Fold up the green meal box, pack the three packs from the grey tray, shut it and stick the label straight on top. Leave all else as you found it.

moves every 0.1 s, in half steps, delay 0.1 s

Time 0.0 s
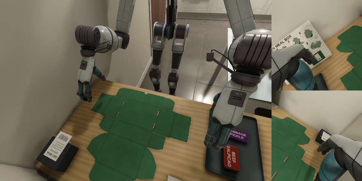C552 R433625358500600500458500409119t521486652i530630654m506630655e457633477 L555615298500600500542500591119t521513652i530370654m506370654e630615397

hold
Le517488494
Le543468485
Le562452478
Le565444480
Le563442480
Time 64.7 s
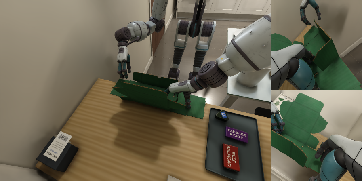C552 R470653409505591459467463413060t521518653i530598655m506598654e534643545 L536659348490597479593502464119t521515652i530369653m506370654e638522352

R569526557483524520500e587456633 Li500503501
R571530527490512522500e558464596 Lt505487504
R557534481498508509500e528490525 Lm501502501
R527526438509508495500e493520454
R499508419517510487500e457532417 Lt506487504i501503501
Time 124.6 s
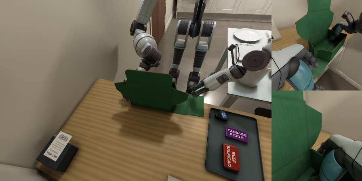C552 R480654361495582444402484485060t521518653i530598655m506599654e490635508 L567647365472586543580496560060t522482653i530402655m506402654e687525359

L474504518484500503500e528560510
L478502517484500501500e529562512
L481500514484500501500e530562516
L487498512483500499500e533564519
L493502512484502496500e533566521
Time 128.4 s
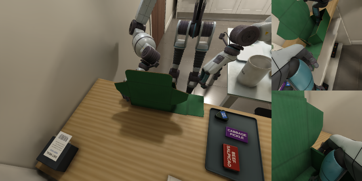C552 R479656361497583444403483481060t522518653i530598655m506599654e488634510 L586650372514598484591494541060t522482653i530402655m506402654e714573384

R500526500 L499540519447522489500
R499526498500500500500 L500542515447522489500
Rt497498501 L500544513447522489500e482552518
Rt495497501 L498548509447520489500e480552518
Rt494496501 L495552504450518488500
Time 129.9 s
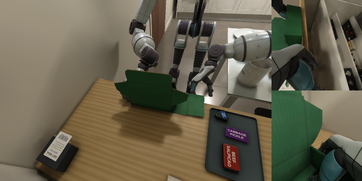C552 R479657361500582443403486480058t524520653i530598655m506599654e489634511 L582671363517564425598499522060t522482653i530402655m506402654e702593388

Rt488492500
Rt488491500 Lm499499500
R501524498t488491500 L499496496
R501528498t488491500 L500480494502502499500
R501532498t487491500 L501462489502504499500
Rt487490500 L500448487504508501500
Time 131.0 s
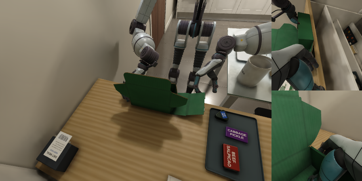C552 R479657361500582442403486480059t524519654i530598655m506599654e489634511 L581654361506568427600500508060t522482653i530402655m506402654e710577384

L478444488512520507500
Rt483488498 L479452485512518507500
Rt482488498 L483470491
L489486493505504503500
Lm499497501
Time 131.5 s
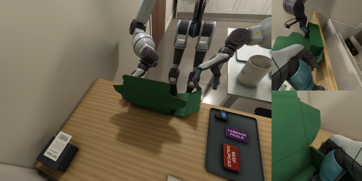C552 R479657360500582442403486481059t524519653i530598655m506599654e489634511 L576644359494574433600503495059t522482653i530402655m506403654e713569381

Rt481488497 L497498497
Rt480488497
Rt493499500i500497500m500497500
R503530503t496501500i500495500m500496500 Lm499497500
R505530503t497502500m500496500 L498502494494506502500m499496500
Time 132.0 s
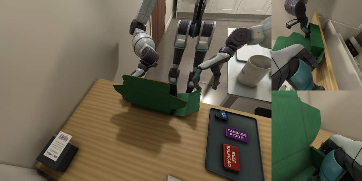C552 R480657361500582443403486481055t526520653i530596655m506596654e489634511 L576643359494575434600504495060t522482653i530402655m506402655e714569382

R504528501t496498500i499500500m500501500 L501506489487518506500
R503526497t494502500i500497499m500499500 L507512481479530508500
Rt494507500i500494499m500497500 L510514476474540512500
Rt494510499i500491499m500495499 L510516472470546513500
Rt494508500i500493500 L507516473470546513500e537512541
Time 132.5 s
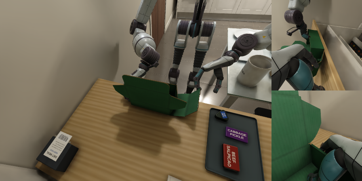C552 R481658361500582443403486480047t529525652i530593654m506593654e490634511 L577644355471560426595507468060t522482653i530402655m505401654e722568388

Rt494506500m500497500 L503514474472542512500e529526541
Rt493501501i500495500m500499501 L500512479479532508500m500498501
Rt493498501i500497500m500500501 L497510484485524506500
Rt493496501i500498500m500501501 L496506487487518506500m501499501
Rt493495501i500499500 L498508486487516506500
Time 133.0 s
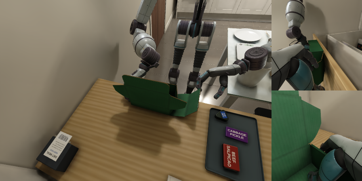C552 R480658361499582442403485481042t529529653i530592655m506591654e490635511 L577646351447544428582506443060t522482653i530402655m505401655e727577399

Rm500502501 L497506482489516505500m501498500
Rt492494501i500499500 L496506480488516503500m500498500
L494504479490512503500
Rt492493500 L492506479494506502500
Ri500500499m500502500 L490506482
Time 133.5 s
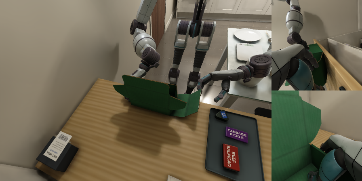C552 R480658361498582442403484481042t529529653i529592655m506591654e490635511 L576647347437537432574503433060t522482653i530402655m506401655e727590409

Lm499499500
Rt492493501
Ri500499501
R500522500
Lt500501500i500499500m499498500
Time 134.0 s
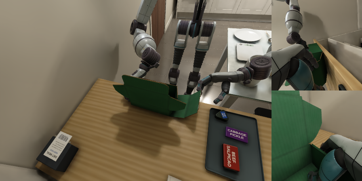C552 R480658361498582442403484481043t529529652i529593655m506592654e490635511 L576647346437537432574503433060t522482653i530402655m506402654e726591408

L501502498504492499500t500504500i500496500m499494500
L510504497510484497500t500508500i500492500m499489500
L516506499513478494500t500510500i500490500m499485500
L521506500515476494500t500511500i500489500m500482500
L520502503515474494500t500511500i500489500m500481499
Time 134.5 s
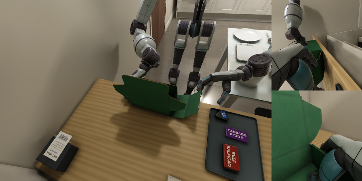C552 R480658361498582442403484481043t530529652i529593655m506592654e490635511 L579648346447543427583505444082t521492654i530391655m505388654e728581402

L518500505515474494500t500512500i500489500m500480499e501428454
L519496509515474494500t500512500i500489500m500481498e501444466
R500522500503500503500 L519494515517472493500t500510500i500490500m500483498e500460477
R502526501500504508500e508504500 L520488519521464492500e497462476
R502528501500506513500 L519480523526456488500m500494499e491468476
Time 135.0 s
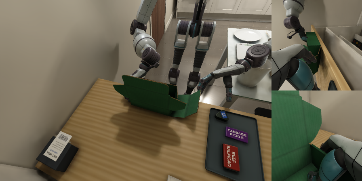C552 R480658361497581442403483482044t530529652i529593655m506593654e490635511 L585647349469556423594507467119t521509653i530374655m506364653e728567394

R502530501501506510500 L512468526528452488500m499499500e483476472
L500458527530454487500m499502501
L478438519528458488500t500501500m499504501
L462426507528468490500m500505501
L448438486533494490500m500507501
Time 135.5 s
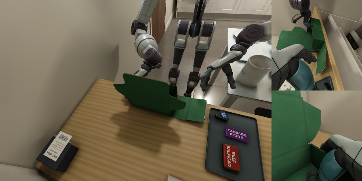C552 R481658362493580441403480484043t531530652i529593655m506593654e491635511 L586635355503574433600500504119t521510653i530374655m505367654e720563384

L443456463536518496500m500507501
L443472450535530500500
L446480451532530503500
L447486455530530504500
L448496457528528504500e449444455
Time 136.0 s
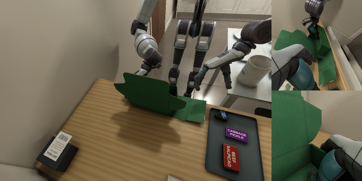C552 R481658362493581441403480484043t532530652i529593655m506593654e491635511 L574629347494589456599499484115t521510653i530374655m505374655e711550373

L448508457526526505500e444462458
L447522461526524503500e442500465
L446534466524524503500e440532472
L447540470522524504500
L452540472520520503500
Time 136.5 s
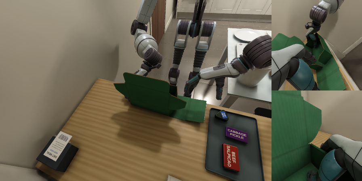C552 R481658362493581441403480484043t532530652i529593655m506593654e491635511 L561635340484596477593507464115t521510653i530374655m505374655e696550365

L463530480515514502500
hold
hold
L499502498500500500500
hold
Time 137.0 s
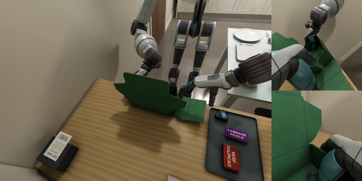C552 R481658362493581441403480484043t532530652i529593655m506593654e491635511 L557638338482597485590510458115t521510653i530374655m505374655e690555363

L497504497
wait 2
L497504497
L496508495
hold
L496506495
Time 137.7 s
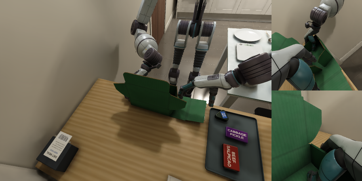C552 R481658362493581441403480484043t532530652i529593655m506593654e491635511 L557639338482597485590510458115t521510653i530374655m505374655e690555363

hold
hold
hold
L500506494500498485500
L502514491500496473500
L497530488500494471500e451470477
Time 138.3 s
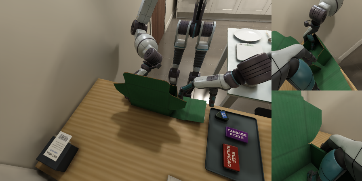C552 R481658362493581441403480484043t531530652i529593655m506593654e491635511 L558639337490598485591503459115t521510653i530374655m505374655e687552361

L495548491500496477500e455490482
L486552496e461506487
L473546502
L458530506
L447514510
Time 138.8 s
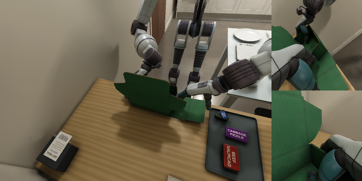C552 R481658362493581441403480484042t532530652i529593655m506593654e491635511 L554650337500599485592493461115t521510653i530374655m505374655e676554358

L441508511m501500500
L443508511
L445508506e452500491
L449504498e453498491
L454500493
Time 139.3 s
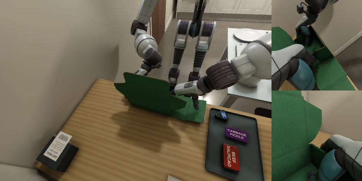C552 R481658362493581441403480484043t531530652i529593655m506593654e491635511 L540650339500599484592493461115t521510653i530374655m506374655e664555356

L462506492
L471504486
L476502484m499500500
L488502487
L494504493
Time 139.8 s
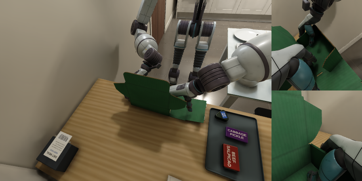C552 R481658362493581441403480484043t532530652i529593655m506593654e491635511 L534651338500599485592494461115t521510653i530374655m506375655e658556355

Lm499500499
hold
hold
Lm500499500
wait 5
L496504493m500499501
L495504489
hold
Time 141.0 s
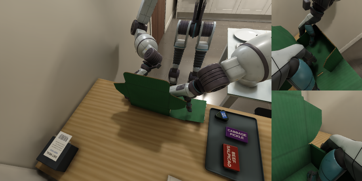C552 R481658362493581441403480484043t532530652i529593655m506593654e491635511 L534651337500599484592494461116t521510653i530374655m506373655e658556355

Lm500501500
hold
hold
Lm499501500
hold
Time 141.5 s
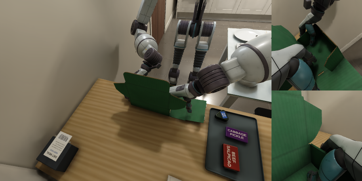C552 R481658362493581441403480484043t532530652i529593655m506593654e491635511 L533651337500599484592494461115t521510653i530374655m506374655e658557355

hold
L501502496
L516502499
L536502502
L557502494
L570502481e559490510
L578500475e564488512
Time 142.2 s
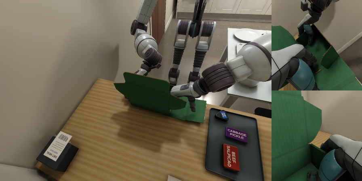C552 R481658362494580441403480484043t532530652i529593655m506593654e491635511 L542650336500599484592493461115t521510653i530374655m505374655e667556356

L578498483e567488514
L568502517505500496500m501500500e562492513
L548504550507500496500e549492511
L510502562507500496500
L477502550505500496500
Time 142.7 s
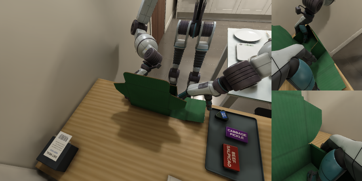C552 R481658362493581441403480484042t532530652i529593655m506593654e491635511 L558650341501599486592493461115t521510653i530374655m506374655e681553359

L451506538505500496500
L441508528505500496500
L440508522e446504487
L446506522504500499500e451502489
L461504522e467502493
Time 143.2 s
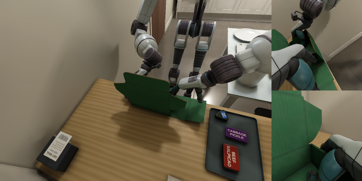C552 R481658362493581441403480484043t531530652i529593655m506593654e491635511 L547651350503599490592493461114t521510653i530375655m506374655e669554357

L475502520e482502497
L484504517i500499499e491500498
L488502516
L493502511i501497498
L495504504i501493497
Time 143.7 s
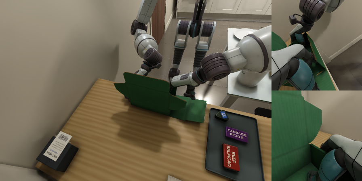C552 R481658362493581441403480484043t531530652i529593655m506593654e491635511 L542650355503599490592493461113t521510653i529379656m506374655e666554356

Li502490496
Li502489496
Li502488495
Li502487494
Li502487494
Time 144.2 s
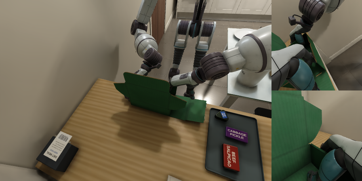C552 R481658362493581441403480484043t532530652i529593655m506593654e491635511 L542651355503600491592493461115t521510653i530374655m506374655e666554356

Li502488494
Li501489494
Li501489494
Li501490494
Li502491495
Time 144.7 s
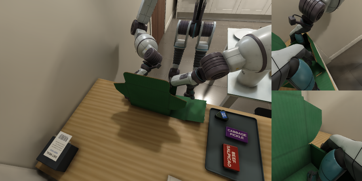C552 R481658362493581441403480484043t532530652i529593655m506593654e491635511 L542651355503599491592493461119t521510653i530366652m506374655e666554356

Li502497497
Lt500499500i501507501
R499522496 Lt500495500i500517505m500504500
R499514496504500505500 Lt500492500i500520505m500507500
R498512494504490505500 L499502502500500500500t500490500i501519504m500510500
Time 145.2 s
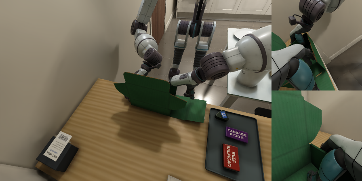C552 R481658362493581441403480484043t531530652i529593655m506593654e491635511 L541651355503600491592493461112t522506653i529372652m506376655e666554356

R498512492501480504500 L497502505500498500500t500490500i501515502m500511500
R498514494501480504500 L497502509500496500500t500490500i501513501m500511500
R501516498 L495504512500496500500t500489500i500512501m500511500
R502522499 L495504512500496500500t500489500i500512500m500511500
R504530499 L497504511500496500500t500490500i500504500m500510500
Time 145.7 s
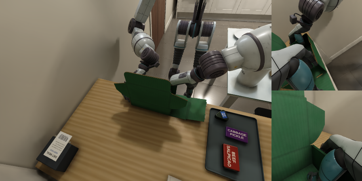C552 R480657360498580441406479474045t530527653i529593655m506593654e487633513 L540650357504599491593493464076t522491653i529395655m506393655e666554356

R502532499 L498504513502496499500t500497500i501504500m500505500
L495504512500496500500t500497500i501502500m500504500
L493504512500496500500t500501500i501501500m500501500
L493504512500496500500t500495500i501503500m500503500
L493504512500496500500t500490499i501506499m500504499
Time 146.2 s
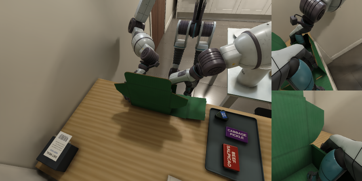C552 R481658361500580440406480473045t531529652i529594655m506593654e486632514 L540650360504600491595494469062t522484653i529402655m506401655e666554356

L493504512499496498500t500499500i501499500m499500500
Lt500502500i501496500
L497504503499500498500i501493500m500498500
L505502490i502494500
L516500476500500500500i502495500e515490500
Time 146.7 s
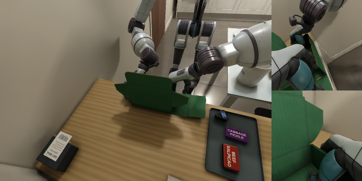C552 R481658361500580440406480473044t531529652i529594655m506593654e486632514 L540651362505600492596493472059t522482653i529404654m506402655e666554356

L537494468496500501500i502496501
L559490466492500502500
L579490477486498502500i500500501
L585494490480494504500i500502500
L576500509474490504500i499503499
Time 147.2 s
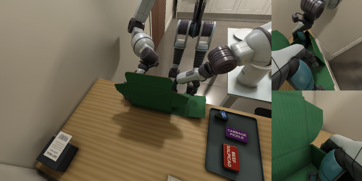C552 R481658361500580440406480473044t531529652i529593655m506593654e486632514 L553648356503599485596493473061t522482653i531399655m506402654e682550359

L559510524470488505500
L547514532468486505500e574562547
L548516536466482506500e573580556
L553518537462480507500
L556520540459480508500
